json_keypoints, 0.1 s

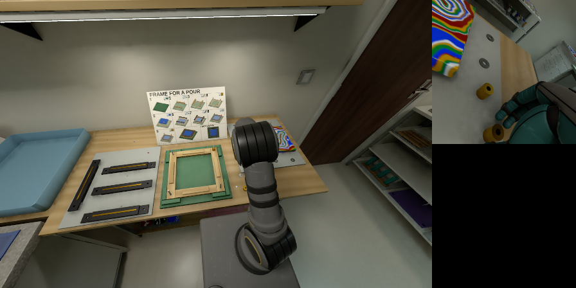R 393 -123 28, 0 0 -100, -51 -86 0, 29, tips 13 18 105, 18 61 106, 3 60 105. Base. Head -9 49. Camera 17 147 655, 65 -10 -75, -15 -99 0
{"arm": {"points": [392.7, -123.6, 148.5, 405.1, -102.1, 28.5, 380.0, -144.6, 28.4], "thumb": [12.6, 18.5, 104.7], "index": [17.8, 60.6, 105.8], "middle": [3.0, 60.4, 105.3]}, "base": [0.0, 0.0, 0.000], "head": [-0.150, 0.850]}

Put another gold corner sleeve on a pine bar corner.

{"arm": {"points": [392.5, -123.6, 148.4, 403.3, -105.0, 28.4, 381.8, -141.6, 28.4], "thumb": [12.6, 25.5, 104.7], "index": [17.8, 53.6, 105.8], "middle": [3.0, 55.4, 105.3]}, "base": [0.0, -0.1, 0.000], "head": [-0.149, 0.848]}
